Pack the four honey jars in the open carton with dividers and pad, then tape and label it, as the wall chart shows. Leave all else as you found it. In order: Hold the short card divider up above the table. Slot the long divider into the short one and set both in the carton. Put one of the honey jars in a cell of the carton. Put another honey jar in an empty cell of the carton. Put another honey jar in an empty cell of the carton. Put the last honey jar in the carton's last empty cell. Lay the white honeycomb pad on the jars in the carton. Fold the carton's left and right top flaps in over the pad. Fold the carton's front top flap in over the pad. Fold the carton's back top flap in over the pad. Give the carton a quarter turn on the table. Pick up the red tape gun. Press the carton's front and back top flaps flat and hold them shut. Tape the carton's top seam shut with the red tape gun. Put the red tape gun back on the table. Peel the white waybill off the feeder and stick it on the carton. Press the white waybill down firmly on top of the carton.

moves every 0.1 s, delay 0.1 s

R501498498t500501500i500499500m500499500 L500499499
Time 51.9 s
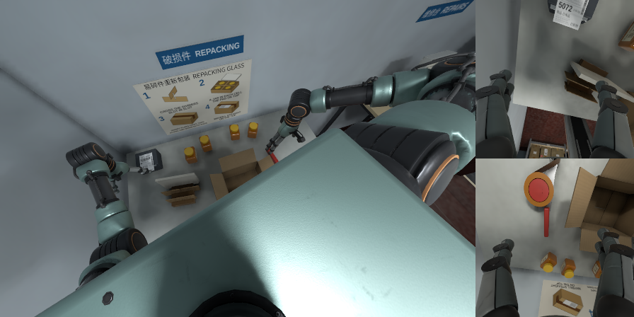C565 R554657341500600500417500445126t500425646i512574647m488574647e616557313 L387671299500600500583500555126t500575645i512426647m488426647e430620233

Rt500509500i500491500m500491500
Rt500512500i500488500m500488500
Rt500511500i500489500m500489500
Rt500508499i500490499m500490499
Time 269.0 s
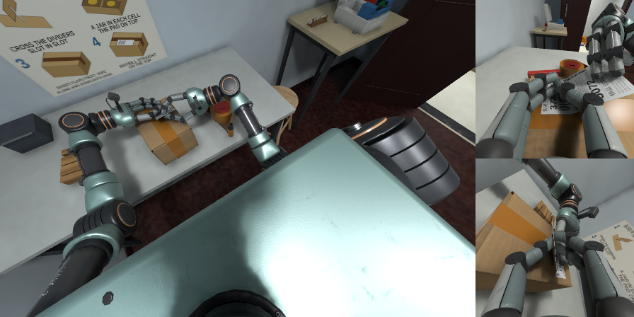C565 R442609340406521473468417546000t500492645i512506645m488506647e538624294 L428615353576524560562500422000t500506645i512497646m488498646e425607250

Rt500504498i500497499m500497499
Rt500501500i500499500m500499500
Rt500499500i500501500m500501500
Rt500498500i500502500m500502500
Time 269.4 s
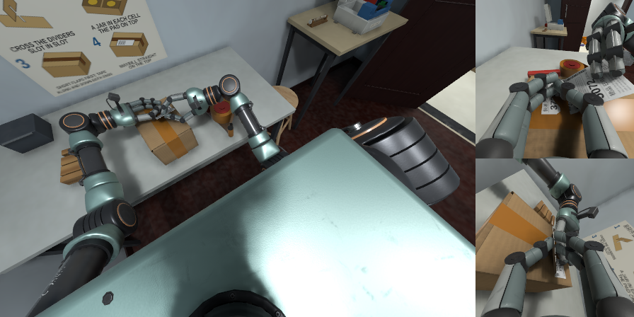C565 R442609340406521473468417546000t500492645i512506645m488506647e538624294 L428615353576524560562500422000t500506645i512497646m488498646e425607250

Rt500496500i500503500m500504500
Rt500495500i500505500m500505500
Rt500492500i500507501m500508500
Rt500492500
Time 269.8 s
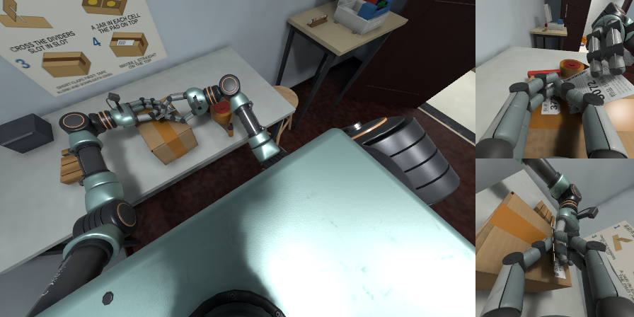C565 R442609340406521472468417546005t500488645i512510645m488510647e538624294 L428615353576524560562500422000t500506645i512497646m488498646e425607250

Ri500504501
Rt500496500
hold
hold
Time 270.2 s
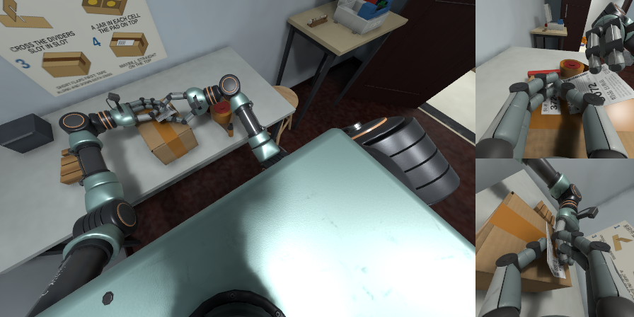C565 R442609340406521472468417546017t500481645i512514646m488516647e538624294 L428615353576524560562500422000t500506645i512497646m488498646e425607250

Rt500500501
Ri500501500
Rt500501501
R500499498
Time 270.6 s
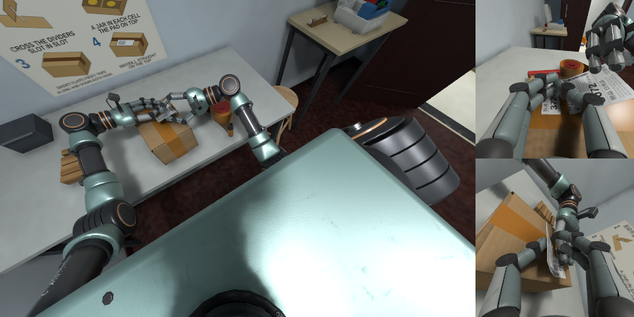C565 R442609340406521472468417546017t500481646i512515646m488516647e538624294 L428615353576524560562500422000t500506645i512497646m488498646e425607250

R501499497t500501500
R503499495
R504498493
R505497492t500501500
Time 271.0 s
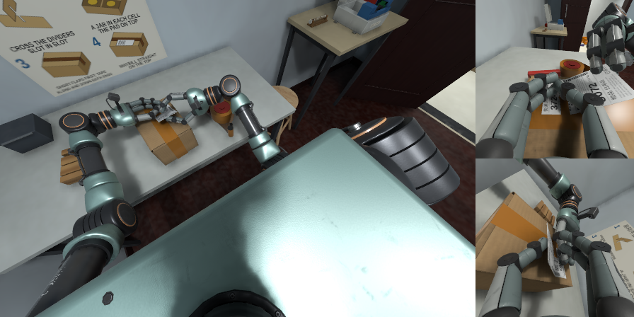C565 R443609339406521473468417546016t500482646i512515646m488516647e539625293 L428615353576523560562500422000t500506645i512497646m488499645e425607250

hold
hold
L500502499
hold
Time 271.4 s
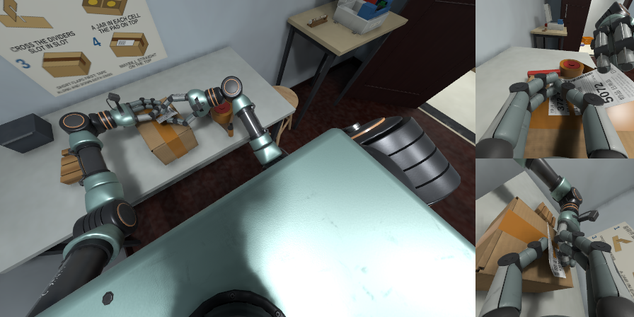C565 R443609338406521473468417546016t500483646i512515646m488516647e540625292 L428615353576524560562500422000t500506645i512497646m488498645e425607250

Rt500501499
hold
hold
R501499499
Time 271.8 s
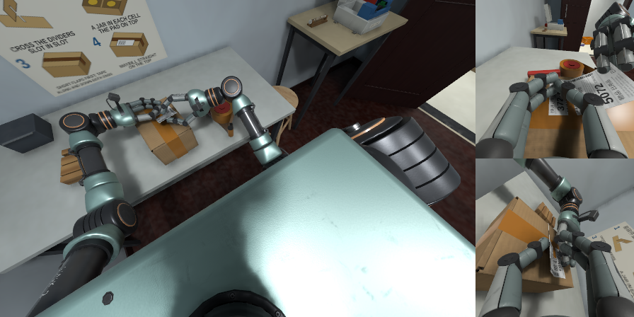C565 R443609338406521472468417546015t500483645i512515646m488516647e540625292 L428615353576524560562500422000t500506645i512497646m488498646e425607250

R502499498
R504499496t500501500
R509499492
R514498489 L500501498
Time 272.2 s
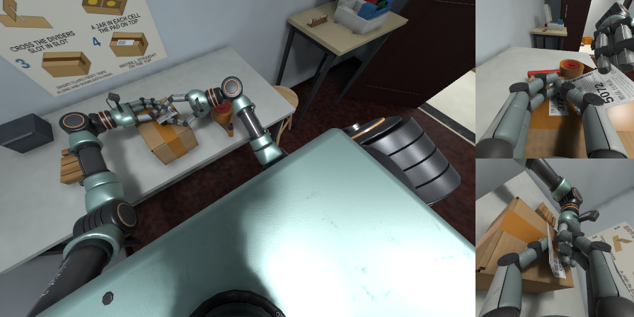C565 R444609337406521473468417546015t500483645i512515646m488516647e542626291 L428614353576523560562500422000t500506645i512497646m488499645e426607250

R517498488 L500495498
R516498490 L501487497
R510499493 L502482491
R504499496500500500500 L503485483
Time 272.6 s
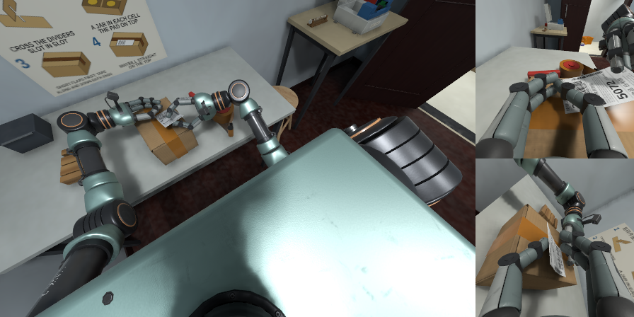C565 R451608333406521473468417546014t500484645i512515646m488516647e548627289 L428612352576524560562500422000t500506645i512497646m488497646e426608249

L503491480
Rt500499500 L503496483
L502498490
L501499496500500500500
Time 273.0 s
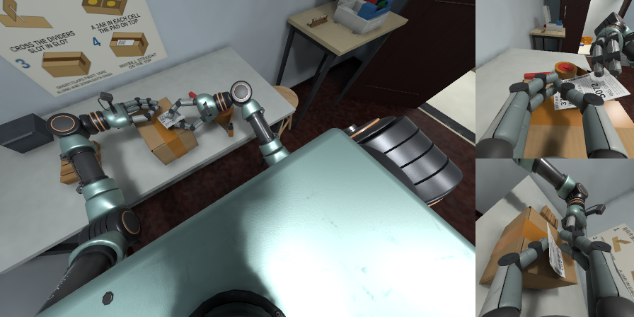C565 R451608333406521473468417546015t500484645i512515646m488516647e548627289 L430609346576524561562500422000t500506645i512497646m488497646e427612245

hold
hold
hold
R500499499
